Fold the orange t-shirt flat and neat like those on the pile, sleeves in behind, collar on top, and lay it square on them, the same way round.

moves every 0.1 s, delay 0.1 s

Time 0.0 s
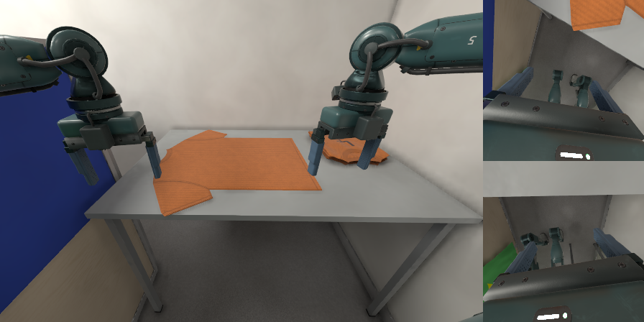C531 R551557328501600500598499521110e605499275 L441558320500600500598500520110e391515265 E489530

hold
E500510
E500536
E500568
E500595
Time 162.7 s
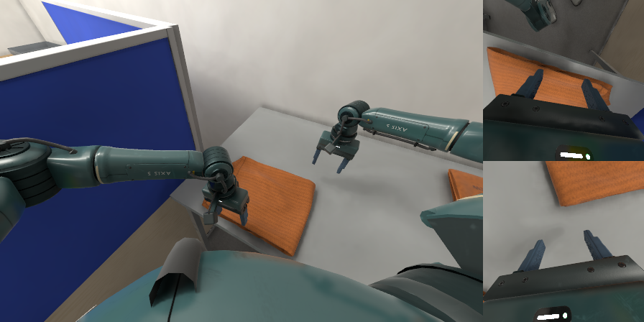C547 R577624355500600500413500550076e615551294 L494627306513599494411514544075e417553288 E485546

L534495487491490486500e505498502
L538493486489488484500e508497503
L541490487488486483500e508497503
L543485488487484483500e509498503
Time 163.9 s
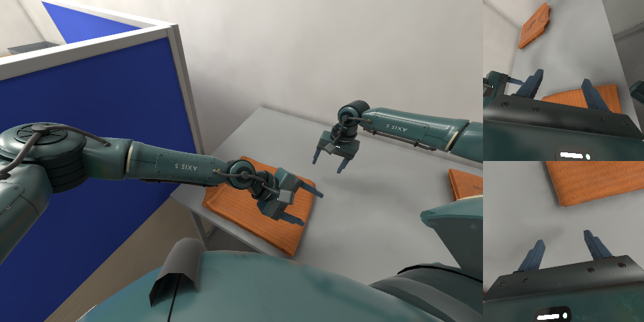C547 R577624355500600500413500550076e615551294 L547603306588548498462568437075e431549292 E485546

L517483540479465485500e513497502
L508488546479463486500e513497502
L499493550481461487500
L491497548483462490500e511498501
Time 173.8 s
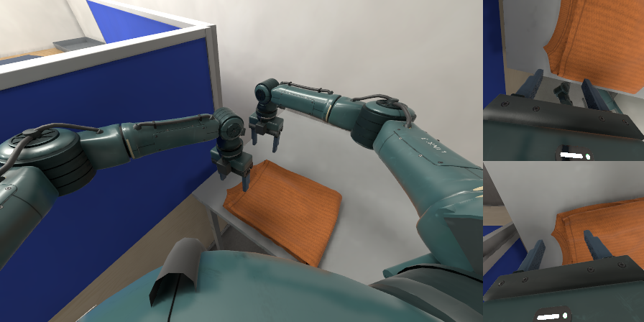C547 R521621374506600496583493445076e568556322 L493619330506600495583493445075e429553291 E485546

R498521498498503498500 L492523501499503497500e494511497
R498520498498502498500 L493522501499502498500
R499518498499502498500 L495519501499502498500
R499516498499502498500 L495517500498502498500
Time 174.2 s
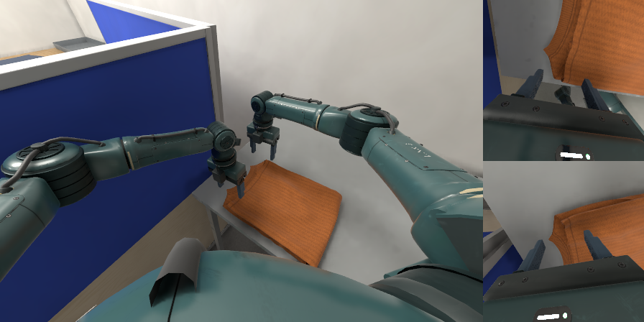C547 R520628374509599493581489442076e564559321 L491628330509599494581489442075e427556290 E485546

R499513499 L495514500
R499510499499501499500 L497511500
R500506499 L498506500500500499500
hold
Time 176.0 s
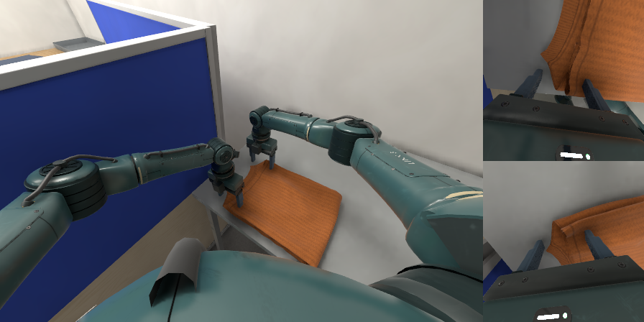C547 R521641373510599492579487441079e558565320 L490641330510599492580487441078e429565288 E485546

R500505501 L501506499
R500504500 L501504499
L500503500
R501502500
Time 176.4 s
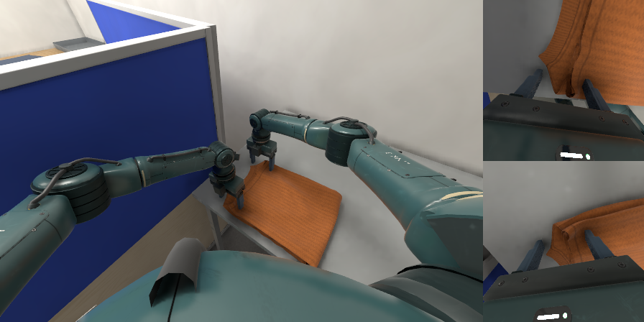C547 R521643374510599492579487441079e557566320 L490643330510599492580487441078e430566288 E485546

hold
hold
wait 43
R501502500499500499496 L501502499499500498497
R502502499499500498491 L502502499499500498492
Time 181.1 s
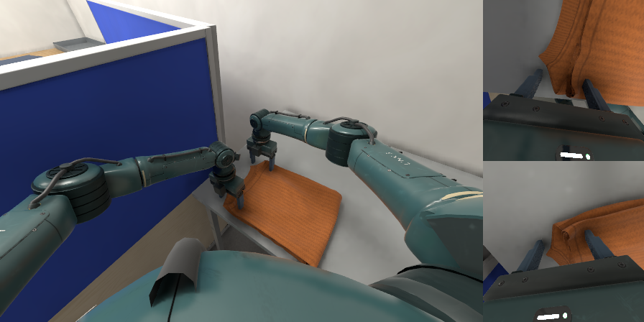C547 R521643374510599492580487441078e558566320 L490643330510599493580487441078e430566288 E485546

R503502498499500498500 L503502498498500498500
R504502497498500498495 L504502497498501498495
R505502497 L505502496
R504502498499500498494 L504502497499500498493
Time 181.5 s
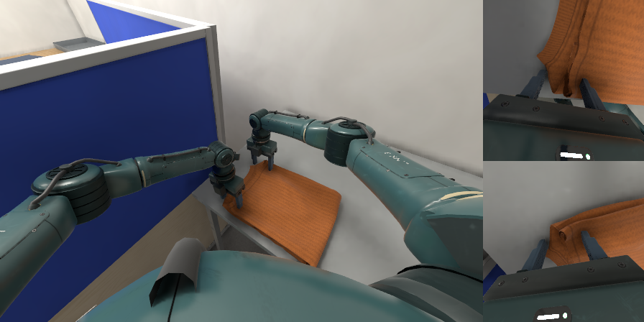C547 R522643373512599491579485441066e557566320 L491643330512599491579486441067e430566288 E485546

R504503498499500498500 L504502497498500497500
R504502497498500498494 L504502497498500497495
R505503497 L504503497
R504502497498500498496 L504503497498500498495
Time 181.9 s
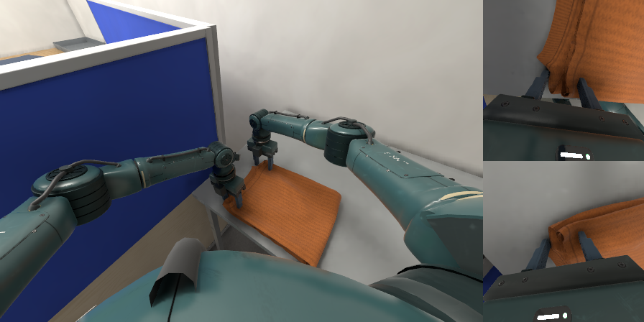C547 R523643373514598490579483441056e557566320 L492643329514599490579483441057e430567288 E485546

R504502497 L505503496498500497500
R504503498498500498494 L505502496498500497494
R504503498498500497500 L506503495497500497500
R505502497498500497494 L505503496497500497495
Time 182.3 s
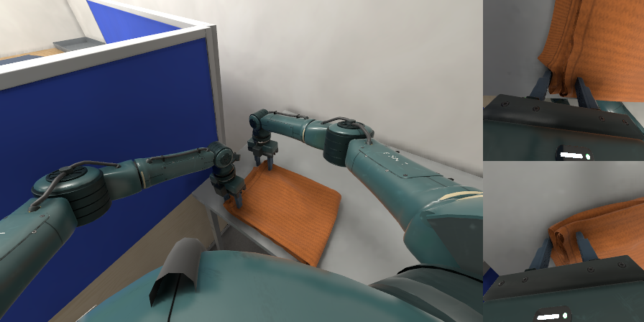C547 R524643372516598488579480442048e556566320 L493642329516598488579480442048e430568288 E485546

R505503497498500497500 L505503496498501497500
R504503498498500497496 L505503496498501497494e500501500
R504503497497500497500 L506503496497500496500
R504503497497500497494 L505503497497500496494
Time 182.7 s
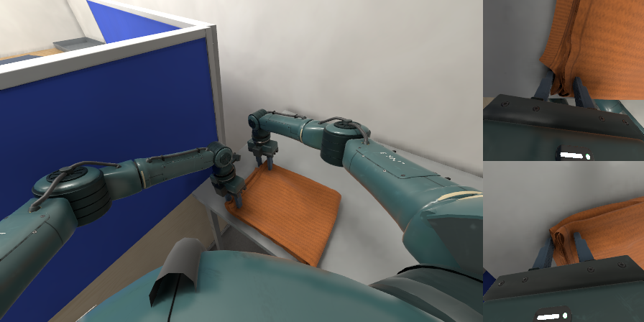C547 R525643371519597485578476442039e554566321 L493642328519597486578476442039e430567288 E485546

R504503497497500496500 L505503496497500496500
R504503497497500496495 L505503496497500496495
R505503497497500496500 L505503496496500495500
R505503497497500496494 L505503497496500495495
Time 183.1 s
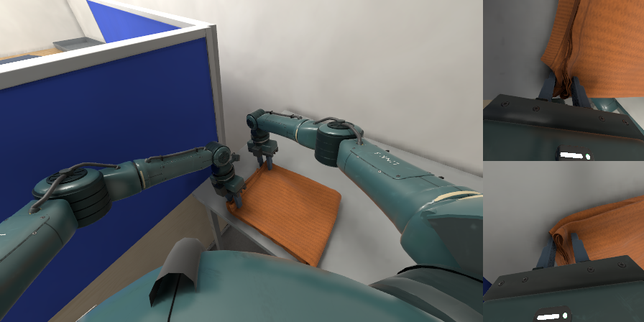C547 R526643371524595482577470443030e551566320 L494642327524596483577471443030e429569287 E485546

L505504496
R504504498499500499495 L505504496499501498494
L506505496
R504504498500500500494 L505504497499500500495
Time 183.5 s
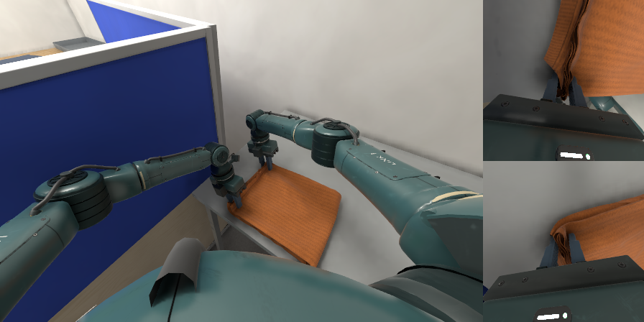C547 R527643370526595481576468444021e550566320 L495642327526595481576468443021e429569287 E485546

R504505498 L505505497
R504504498499500500493 L504504497500500499494
R503505498 L504505497
R502506498500500500500
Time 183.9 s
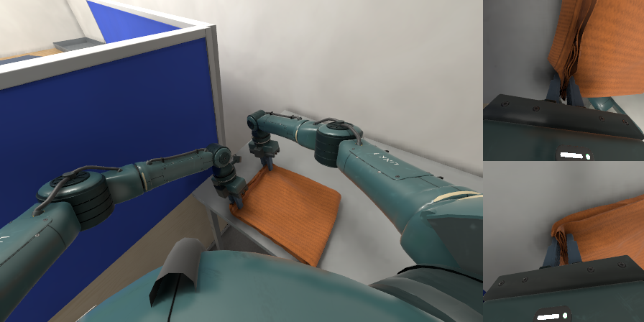C547 R528643369526595480576468444014e551566320 L497643326527595481576467444013e430570287 E485546

R502506499500500500493 L500505499499500500493
R502506499500500500493 L500505499499500501493
R501506499500500500494 L499505499500500501495
R501506499500500500494 L499505500500500501495
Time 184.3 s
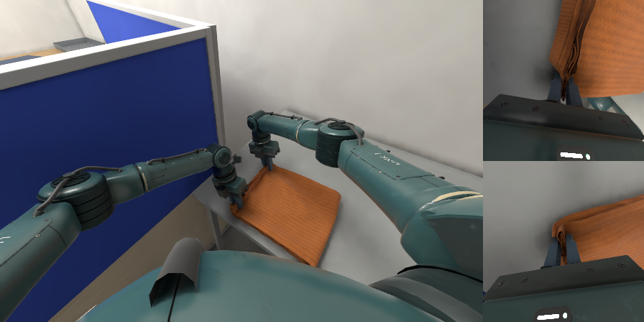C547 R528643369526595481576467444012e552566321 L497642326527594481576467444010e430570287 E485546

R501506499500500500494 L499505500500500501495
hold
hold
hold
R501506500
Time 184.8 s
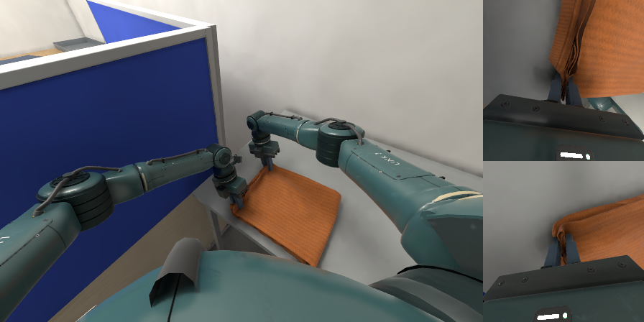C547 R528643369527594481576467444011e552566321 L497642325527594481576467443010e430570287 E485546

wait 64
R502503499 L499502499
R502499499500500501500 L500498499
R503495498 L501494498
R503492498500500501500 L502491497500500501500
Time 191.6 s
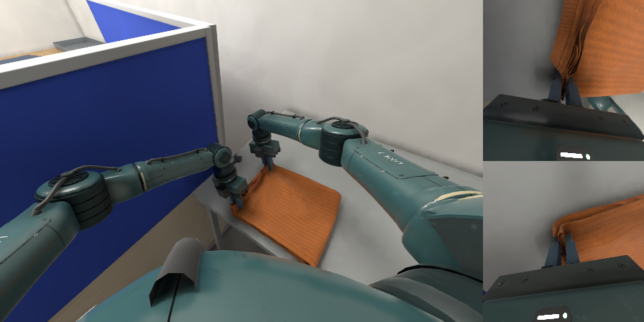C547 R529641368526595481576467444009e555565321 L498641325526595481576468443009e429569287 E485546

R504489498 L503488498
R504486497501501501500 L504486498500500501500
R505484497501501502500 L505485496501500501500
R506484496501500502500e520489500 L507484494501500502500
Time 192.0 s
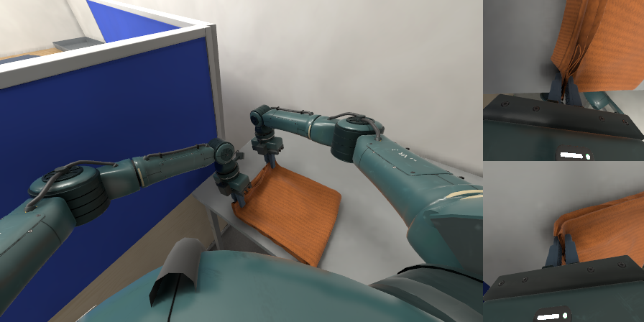C547 R530635367524595482576470443008e562562321 L500635323525595482576469443009e428566287 E485546

R508483494e521488499 L508483494501500502500
R509483493501500501500e522490498 L510483493
R510482493501500502500e523492497 L510483492501500501500
R511481492501500502500e524491496 L510481492501500502500
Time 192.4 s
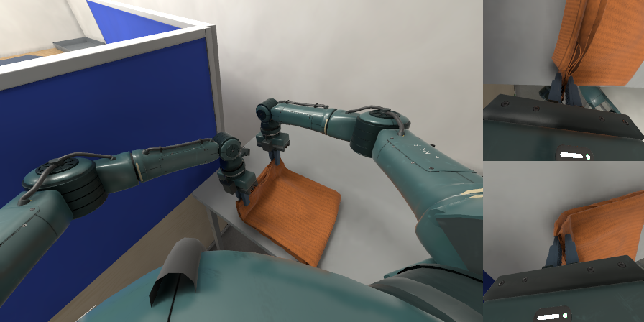C547 R534628364522596484577472443008e572558320 L503628320523596483577472443009e429562289 E485546

R512480491501500502500e524490495 L511480492501500502500e504485505
R511480492501500502500e522489495 L511479493501500502500
R510478493501500502500 L510478492501500502500
R510478492501500501500 L510477492502500502500
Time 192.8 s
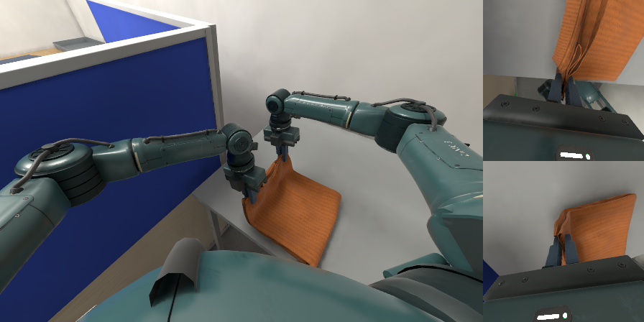C547 R538620361519597485578476442008e580554318 L507620317520597485578475442009e430557290 E485546

R510477492501500502500 L510477492502500502500
R511477492501500502500 L510477492501500502500
R511476492501500502500 L510476492501500502500
R510475493502500502500 L511475492501500502500
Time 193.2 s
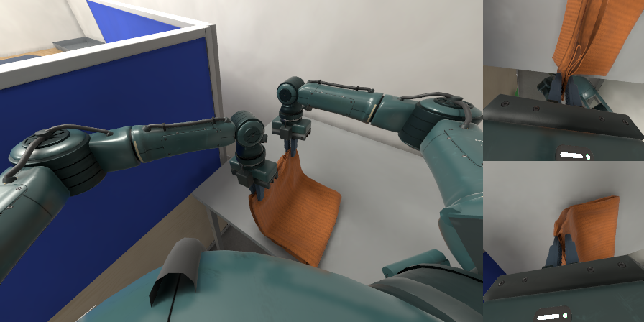C547 R543608357516598488579480442008e591549314 L512608313517598488579479442009e434550292 E485546

R510475493 L510476493501500502500
R510475493501500502500 L510476493502500502500
R510476492501500502500 L509475493502500502500
R510476492501500502500 L510476492501500502500e510482502
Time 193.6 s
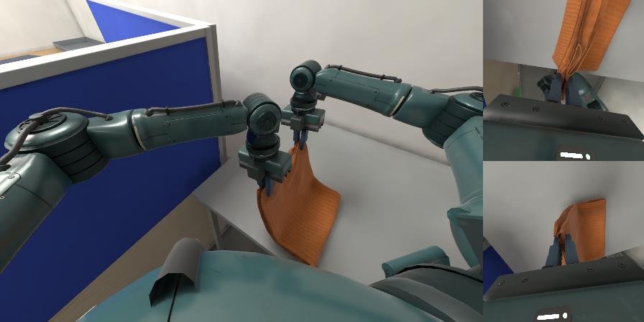C547 R548597354513599490579483441008e597545311 L517597310514599490579483441009e438544293 E485546

R509476493501500502500 L510476492501500502500
R509476493501500502500 L509476493501500502500
R509477493501500502500 L509477493501500502500
R509478494501500501500 L508477494502500502500
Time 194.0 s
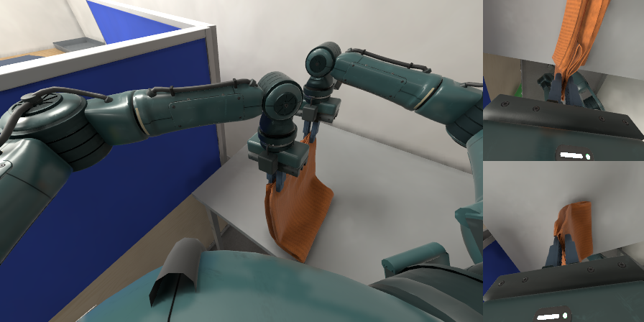C547 R552588351510599492580487441008e603542307 L521587307511599492580486441009e442537293 E485546

R507477495502500501500 L507478495502500502500
R506478496501500502500 L505478496501500502500
R504479497501500502500 L504479496501500502500
R504480497 L504480497
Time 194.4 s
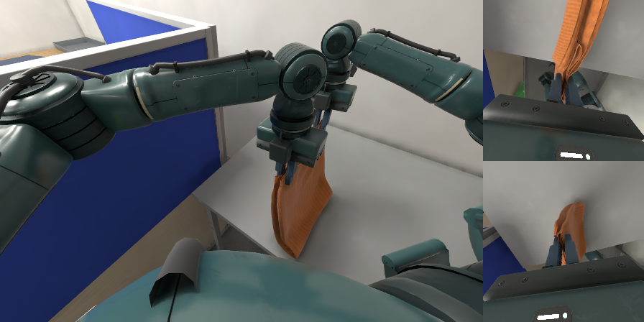C547 R555578349508600494580490441008e605540305 L523578305508600494580490441009e446531292 E485546

R503481497501500501500 L503481498501500501500
R502481498501500501500e502490497 L502482498501500502500
R502483498501500501500e503488497 L502483498e506487497
R502484499501500501500e503489497 L502484498501500501500e504486497
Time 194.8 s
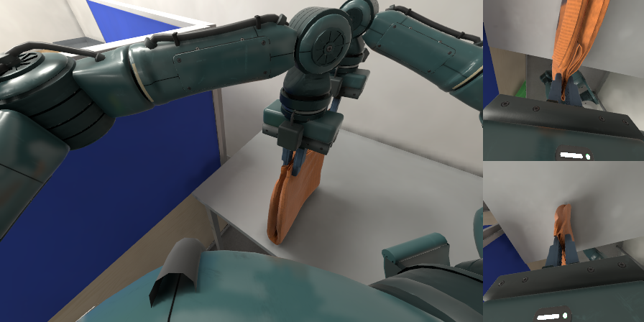C547 R556569348506600496580492441008e606535303 L525569304506600495580492441009e449526291 E485546

R501485499501500501500e502490497 L502485498501500501500
R502488499 L501488499501500501500
R501489500500500501500 L501489500501500501500
R500491500500500501500 L500491500
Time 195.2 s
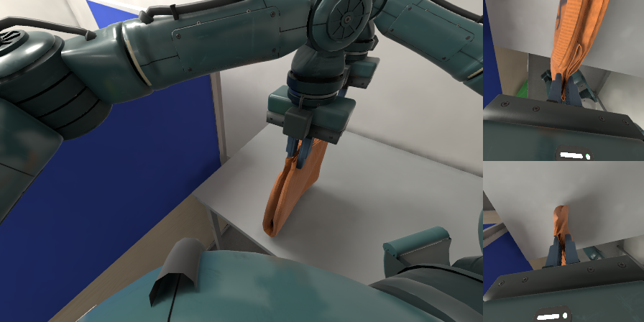C547 R556564348505600496580494441008e607533303 L525564304505600497580494441009e450522291 E485546

R500495500
hold
L500500500
hold
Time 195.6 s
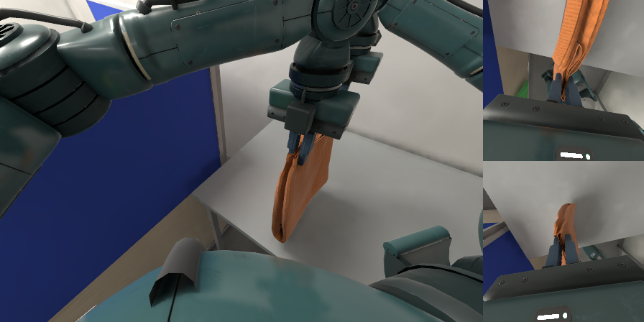C547 R556563348504600496580494441008e607532303 L525563304505600497580494441009e451522290 E485546

hold
hold
hold
hold
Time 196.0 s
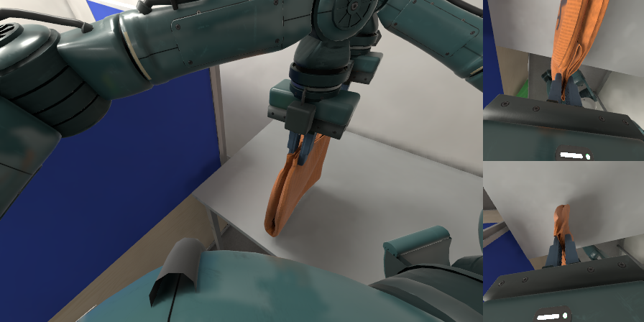C547 R556563348504600496580494441008e607532303 L525563304505600497580494441009e451522290 E485546

hold
hold
hold
hold
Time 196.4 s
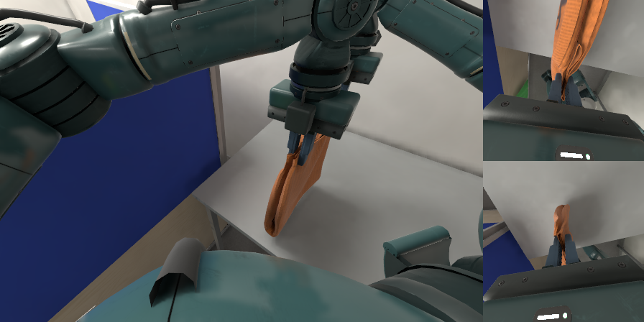C547 R556563348504600496580494441008e607532303 L525563304505600497580494441009e451522290 E485546

hold
hold
hold
hold
